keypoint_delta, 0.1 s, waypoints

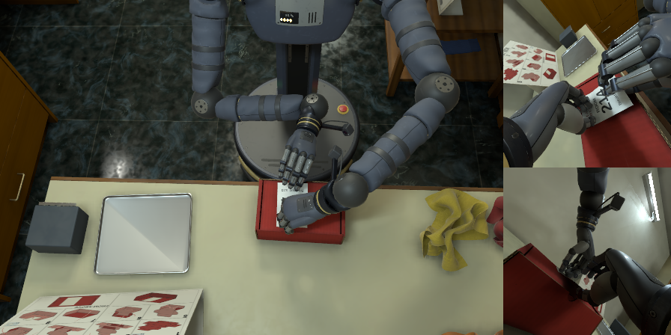R 34 1108 470, -37 50 -78, 0 -84 -54, 29, tips 17 21 124, 21 66 126, 4 65 125, -13 66 122, -27 68 110. L 36 1127 392, 0 100 1, 100 0 3, 16, tips 15 -31 124, 21 -62 125, 4 -62 125, -12 -63 122, -27 -65 109. Base. Camera 1218, -6 90 42, 100 7 0

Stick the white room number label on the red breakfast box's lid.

R499500522500495496500502501t498503500i500501500m500500500r500500500l500500500 L503508500501500500492499500t500500499i500500500m500498501r500500500l500500500 B500500500
